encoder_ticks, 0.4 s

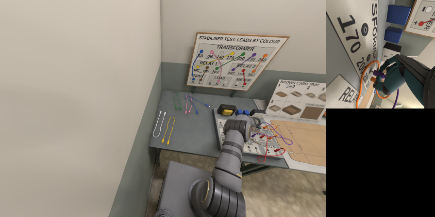R joints 10 77 -34 61 -107 10 85, 599 -402 68, -9 -81 -57, 99 -10 0, 2, tips 14 28 90, 17 47 91, 6 38 53. Torso joints 597. Base. Camera 15 178 764, 62 17 -77, 26 -97 0
2167,2920,1666,2739,828,2167,3017,2,14,28,90,17,47,91,6,38,53,597,0,0,2048

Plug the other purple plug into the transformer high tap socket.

2165,2918,1669,2745,821,2169,3023,0,16,40,84,18,35,84,6,37,53,597,0,0,2048
